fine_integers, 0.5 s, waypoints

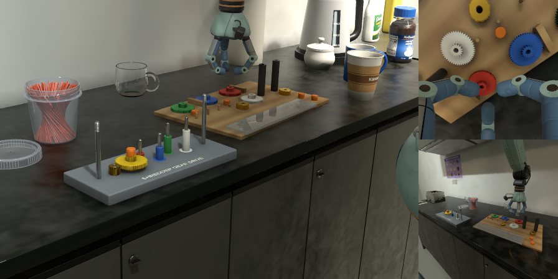R 581 -7 66, 0 1 -100, 87 50 1, 26, tips 0 -21 132, 19 10 132, -18 10 132. Base. Camera -505 1048 447, 69 -64 -34, -67 -74 3
58104,-743,6615,-15765,-27167,-156,2589,0,-2092,13229,1861,997,13237,-1822,1005,13243,0,0,0

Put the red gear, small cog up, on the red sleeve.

59087,-2612,4799,-15645,-27294,-21,2565,0,-2058,13212,1904,928,13234,-1830,1018,13255,-18,-25,0
